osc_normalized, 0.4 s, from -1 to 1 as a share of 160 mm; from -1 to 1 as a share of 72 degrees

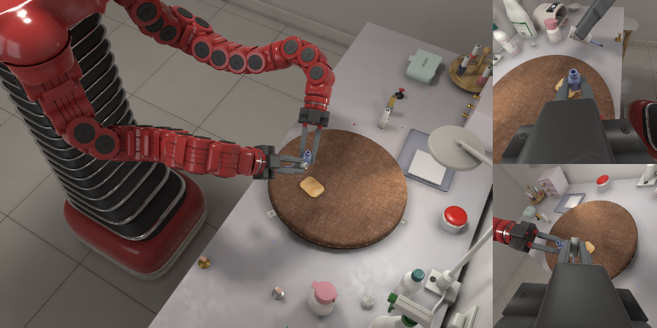R 699 39 148, 52 66 -54, 45 -75 -49, 16. L 693 110 89, 28 -78 -55, -94 -34 0, 21. Camera 941 -618 1129, -30 49 -82, 85 52 0

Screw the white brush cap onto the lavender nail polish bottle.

[-0.148, 0.031, 0.131, 0.178, -0.314, 0.179, 0.71, -0.146, -0.145, 0.007, -0.008, -0.005, -0.091, 0.68]
